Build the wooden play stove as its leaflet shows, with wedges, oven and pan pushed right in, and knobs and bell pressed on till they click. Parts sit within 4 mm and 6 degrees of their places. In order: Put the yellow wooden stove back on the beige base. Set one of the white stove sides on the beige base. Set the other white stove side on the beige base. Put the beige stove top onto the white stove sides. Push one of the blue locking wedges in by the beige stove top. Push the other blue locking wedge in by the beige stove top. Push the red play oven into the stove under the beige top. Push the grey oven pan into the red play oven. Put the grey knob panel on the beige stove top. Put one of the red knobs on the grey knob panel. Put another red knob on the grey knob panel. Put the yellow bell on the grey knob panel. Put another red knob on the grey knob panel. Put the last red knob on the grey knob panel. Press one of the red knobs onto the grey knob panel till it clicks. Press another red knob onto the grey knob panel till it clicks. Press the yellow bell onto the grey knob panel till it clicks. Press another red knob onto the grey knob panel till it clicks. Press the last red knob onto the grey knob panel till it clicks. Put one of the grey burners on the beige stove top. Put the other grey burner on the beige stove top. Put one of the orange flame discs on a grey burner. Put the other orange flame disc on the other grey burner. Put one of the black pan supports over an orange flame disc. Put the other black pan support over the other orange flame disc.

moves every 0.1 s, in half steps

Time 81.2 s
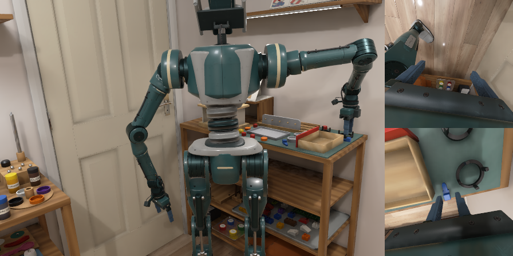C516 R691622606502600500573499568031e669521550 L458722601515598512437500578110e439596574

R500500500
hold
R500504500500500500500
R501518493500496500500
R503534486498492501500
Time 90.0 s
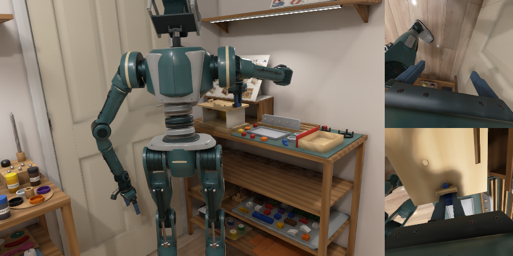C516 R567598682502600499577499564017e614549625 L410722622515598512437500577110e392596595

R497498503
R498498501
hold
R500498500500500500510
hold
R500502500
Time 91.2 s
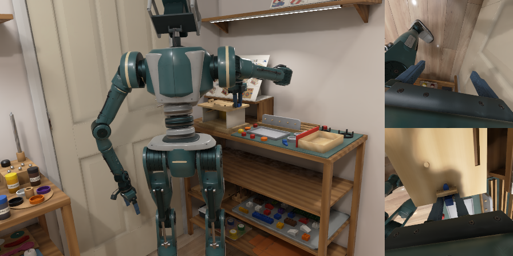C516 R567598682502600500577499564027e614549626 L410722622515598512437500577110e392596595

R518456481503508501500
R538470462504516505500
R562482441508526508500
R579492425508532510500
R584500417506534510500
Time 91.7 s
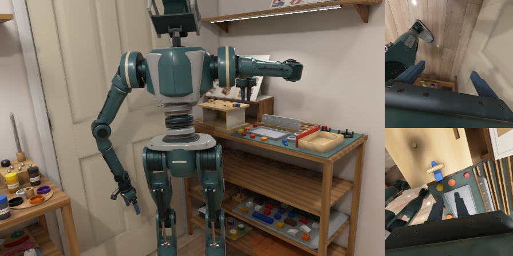C516 R579589671498600505587500549027e622541606 L410722622515598512437500577110e392596595

R584504417506532510500
R582508416506528510500
R580512412504524509500e483420366
R576520407503516507500e468430383
R570530403e461440397
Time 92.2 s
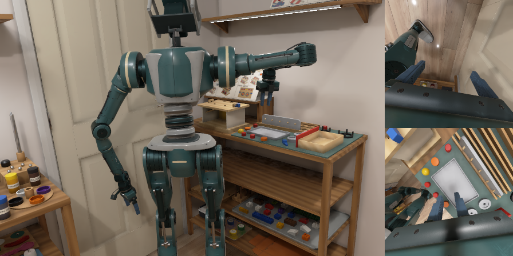C516 R601592647491599512596506527027e621520569 L410722622515598512437500577110e391597595

R559540399500496500500e459448418
R551550398499492498500e461458432
R540560399498500494500e464468446
R530566401497512493500
R520572407499524492500
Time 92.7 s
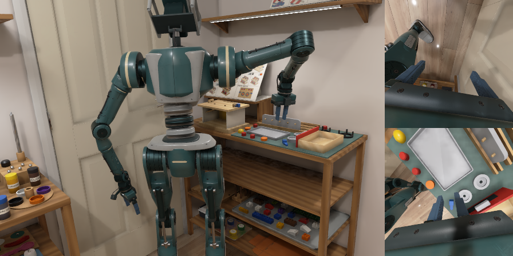C516 R614606619493599511596503526027e611509551 L410722622515598512437500577110e392596595

R511572417501532493500
R505566444502528495500
R502554469502518495500e508516503
R502532488
hold
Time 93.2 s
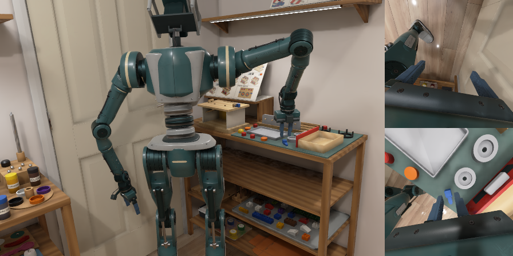C516 R615621606501599514600498507027e611509550 L410722622515598512437500577110e392596596

R500500500
hold
R500502500500500500504
R498518501498502501500
R496536502
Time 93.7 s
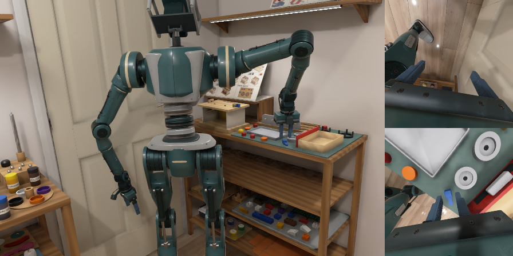C516 R615623606501599513600498507031e611510551 L410722622515598512437500577110e392596596

R497542503
R497538503
R499522503
hold
hold
hold
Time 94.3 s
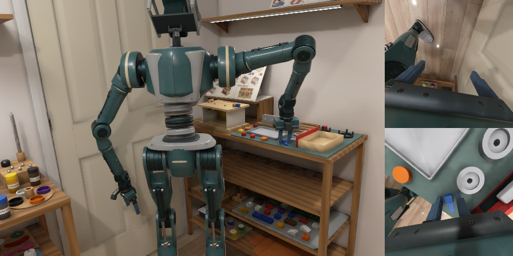C516 R614630606501599513600498506031e615515556 L410722622515598512437500577110e392596596

R500500500500500500469
hold
hold
hold
hold
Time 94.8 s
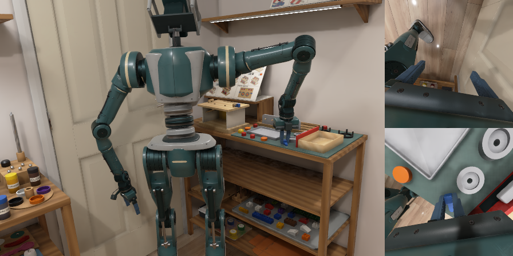C516 R614630606501599513600498506017e615515556 L410722622515598512437500577110e392596596

hold
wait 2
R497476503
R492452512499496503500
R476440536495484504500
R460442565492474506500e509506516
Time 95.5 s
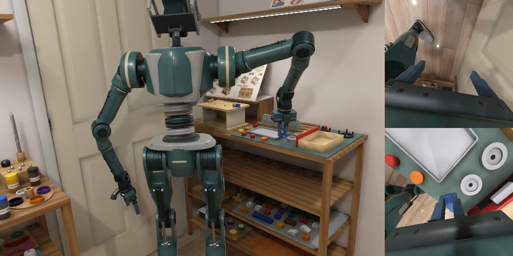C516 R611620612498599510599501514017e613511554 L410722622515598512437500577110e392596596

R449444584489470509500e524528536
R443448591489468511500e532540551
R439452593492466512500
R438452595492466512500
R440452595494472511500
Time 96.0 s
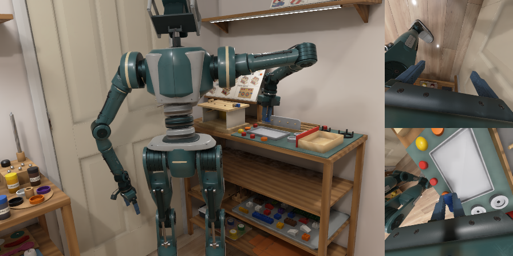C516 R595607637486599499590513542017e621522569 L410722622515598512437500577110e391597595

R440452595496478510500
R438450595495484509500
R437450594496488506500
R436448594497494503500
R435448593e486532617
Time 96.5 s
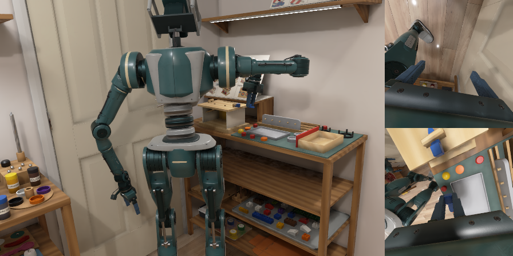C516 R580594660481598494584520551017e624536597 L410722622515598512437500577110e391597595

R435448593500504500500
R433450593500506500500
R430458592500506500500
R428462593503504497500
R427470596505500496500
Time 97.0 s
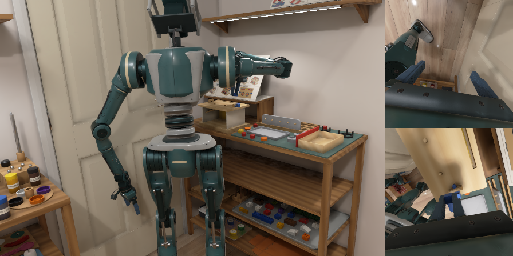C516 R560581688482598495586518547017e614540628 L410722622515598512437500577110e391597595

R424476597507498497500
R420484599509494496500
R421492596510492494500
R419502597512490493500
R421510596513488495500
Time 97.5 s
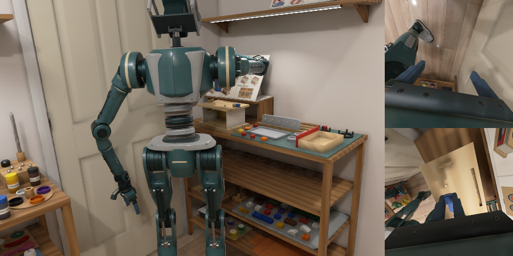C516 R538578715487599501583510554017e592538653 L410722622515598512437500577110e391597595

R421518596513486495500
R425530590512486493500
R435544577512488493500
R450558562511490495500
R473564539
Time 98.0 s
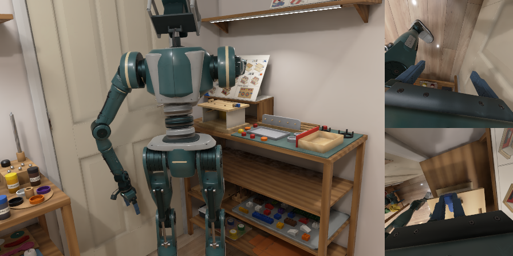C516 R521589734492599508577501564017e565538665 L410722622515598512437500577110e391597595

R491558519504498498500
R500538506502498499500
hold
hold
hold
R506504504502500499500
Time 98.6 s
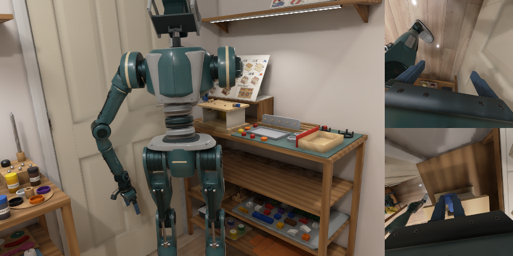C516 R521595736493599509577500564017e561541665 L410722622515598512437500577110e391597595

R510506509504502498500
R509506507
hold
hold
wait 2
R501506497
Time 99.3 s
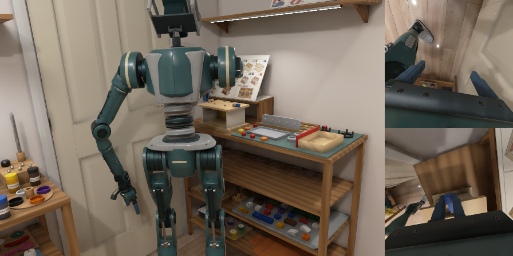C516 R523596737494599511577498564017e562542665 L410722622515598512437500577110e391597595

R503510497
R506508493
R508504492
R508502492
R505500491500498500500
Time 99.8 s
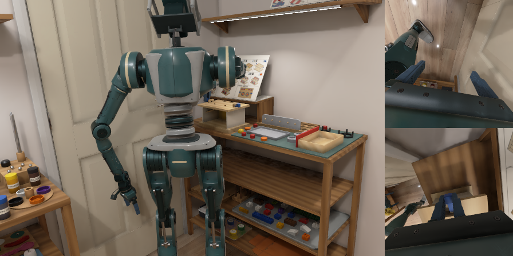C516 R524597735494599511577498564017e565543664 L410722622515598512437500577110e391597595

R508500492
R508500492
R508500492
R507500491
R508500492
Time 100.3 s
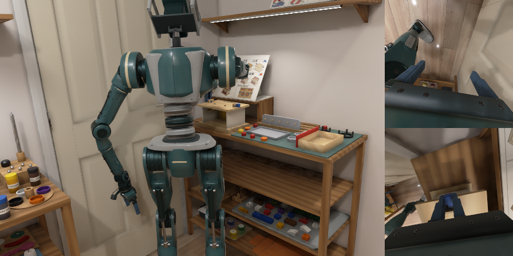C516 R526598733494599511577498564017e568543663 L410722622515598512437500577110e391597595

R505500491
R507500491
R508500492
R505500496
R501500497
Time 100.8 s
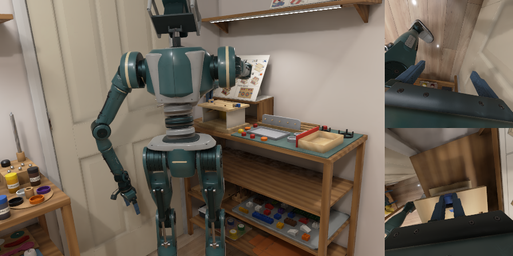C516 R527598731493599511577498564017e571544662 L410722622515598512437500577110e391597595

hold
hold
R500500500500500500510
hold
hold
hold
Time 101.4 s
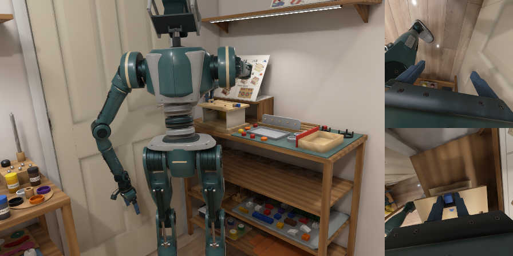C516 R527598731493599511576498564027e572544662 L410722622515598512437500577110e391597595

hold
hold
hold
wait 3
R501476497500500500538
R506456493
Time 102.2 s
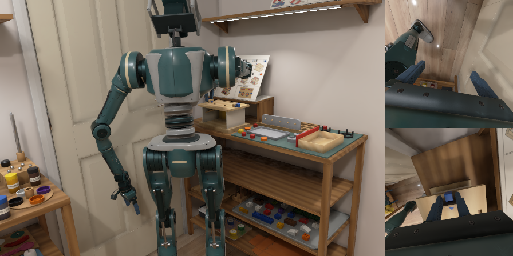C516 R527594731493599511576498564035e572543662 L410722622515598512437500577110e391597595

R521454478498500496500
R538464456498500494500
R558474432496500491500
R576484414495498487500
R583492404492498486500
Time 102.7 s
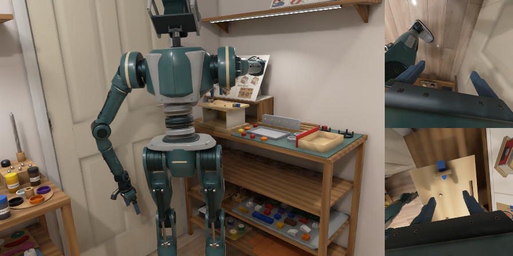C516 R539587717500600509576494565065e587539656 L410722622515598512437500577110e391597595

R585496403492498486500
R587502403493500488500
R588506404493500488500
R589508406492500490500
R588510409492498490500
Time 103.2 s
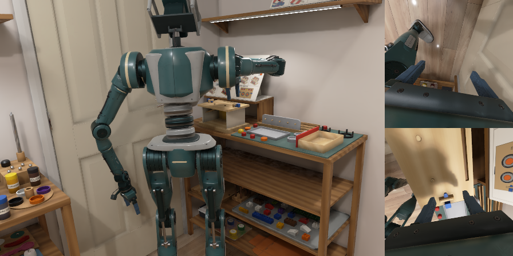C516 R565587689511599503575490566065e609538637 L410722622515598512437500577110e391597595

R590516410492500490500
R592520409492500492500
R593522411491500495500
R592522414491500495500
R590524414491500493500
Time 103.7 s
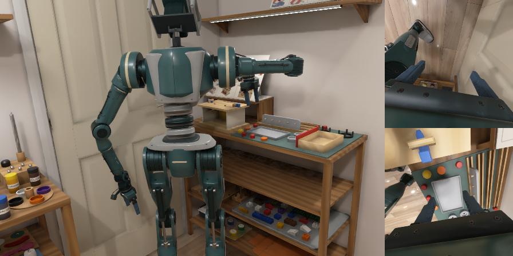C516 R589592666517598496574490567065e622537610 L410722622515598512437500577110e391597595

R588526415490500491500
R587528413488500492500
R589530413485500491500
R587530413483500490500
R587532413483502490500
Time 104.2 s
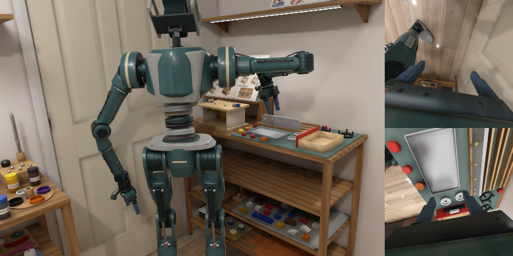C516 R613600642525595483573493568065e625531585 L410722622515598512437500577110e391597595

R585532414483502490500
R585532412482502488500e492484449
R584536415482502488500e491488458
R579538419483502490500
R561540438487500495500
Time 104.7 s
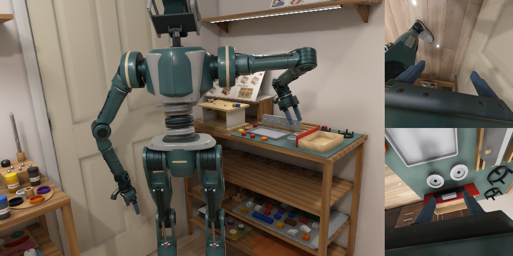C516 R635610619533589468574497567065e622526571 L410722622515598512437500578110e392596595

R541538459492500497500
R519522479
R506508493
R500500500
hold
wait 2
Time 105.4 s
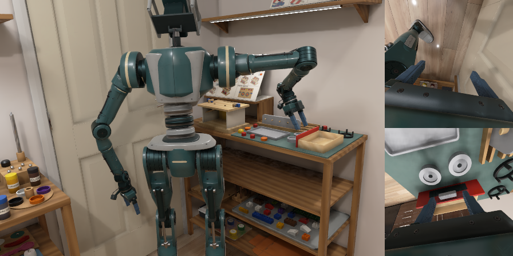C516 R638614615534588466574498568065e622525570 L410722622515598512437500577110e392596595

R504514490498500501500
R510530478496502502500
R512536477
R511532485
R507520491
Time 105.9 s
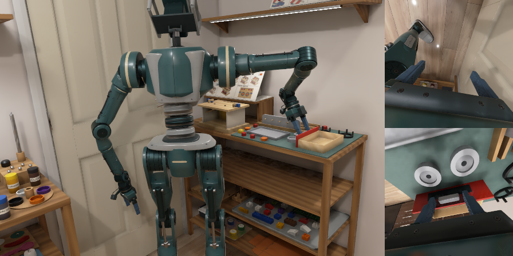C516 R641620611533587464574500567065e623526572 L410722622515598512437500577110e392596595

hold
hold
hold
R498500501501500502460
R498500501501500502460
R500500500500500500460
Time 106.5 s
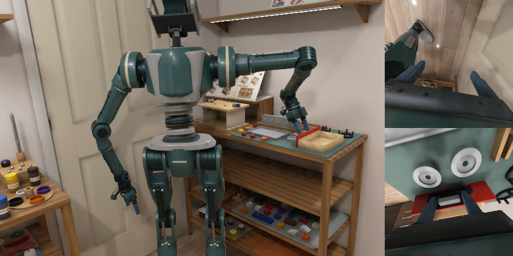C516 R641621610532588464574500567055e623526572 L410722622515598512437500577110e392596595

R500500500500500500460
R500500500500500500490
R500500500500500500490
R500500500500500500490
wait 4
R500478500
R498456501
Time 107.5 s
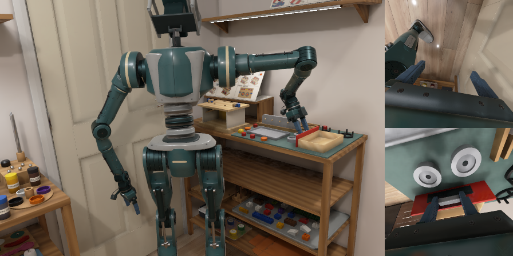C516 R641620610532588465574500567049e622525571 L410722622515598512437500577110e392596595

R486444504500498500500
R465444510498494501500e493496479
R436450518496492502500e498506494
R409458527495488504500
R392466532494486507500
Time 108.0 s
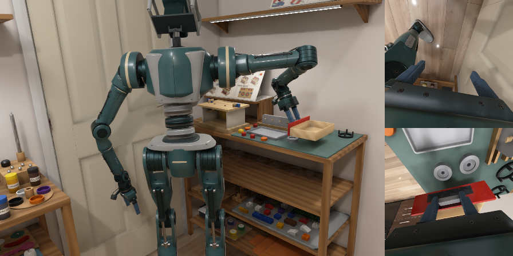C516 R628606615532588465570502571049e621524568 L410722622515598512437500577110e391597595

R388474534494486507500
R388480532496486506500
R386482533496484506500
R386484533496484506500
R386488533497484508500
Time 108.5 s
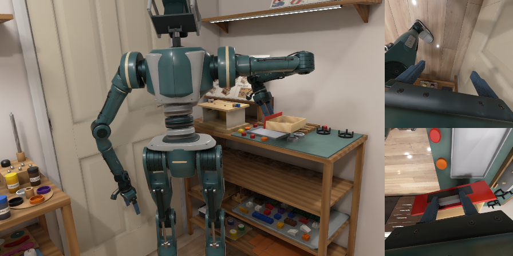C516 R597600624531589467559509580049e625532585 L410722622515598512437500577110e391597595

R386488533497482508500e493542618
R387490530497482508500e480538628
R382490530497478508500
R383492527497476508500e452526639
R383494525499474509500e435496645
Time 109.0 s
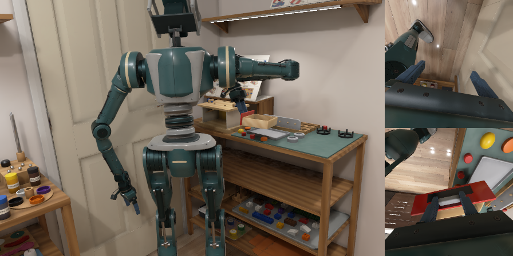C516 R566598632531590471542515589049e618542619 L410722622515598512437500577110e392596595

R382496524501472508500e422470644
R382498519501470508500e404470634
R385502516501466508500e393476617
R384506514503462507500e381484604
R387508515505460507500e373494586
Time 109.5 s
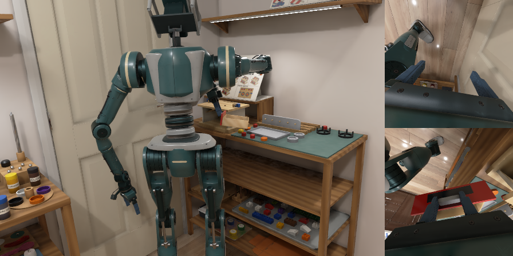C516 R535598637532593482513515598049e592536653 L410722622515598512437500578110e392596595

R389514519506456504500e371508570
R391518524508454503500e373512554
R397526533509452501500e376504539
R407532541510452498500e379480527
R418538554513450495500e394480516
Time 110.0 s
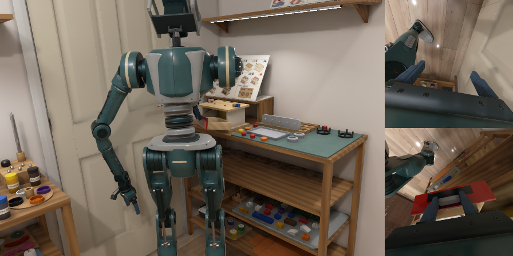C516 R510603644534594501474508596049e558536666 L410722622515598512437500577110e391596595

R432542565516452491500e407490506
R453544574515456489500e431500501
R474540576512462488500
R503526568510474492500
R521512554507486495500
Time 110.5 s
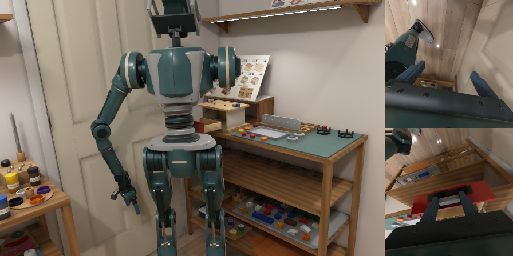C516 R497614663537589527438502578049e543535667 L410722622515598512437500577110e391597595

R520504533
R510500513502498499500
hold
hold
hold
R503500503
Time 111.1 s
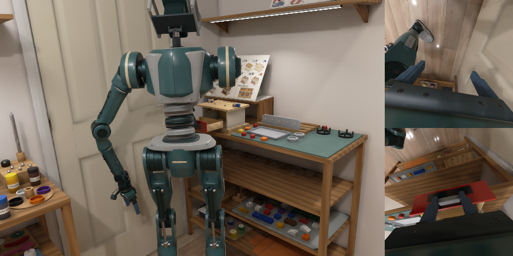C516 R500615667537588529436501577049e546534667 L410722622515598512437500577110e391597595

R507500506501500497500
R508500510
R508500510502502499500
R509500507502502499500
R509498507
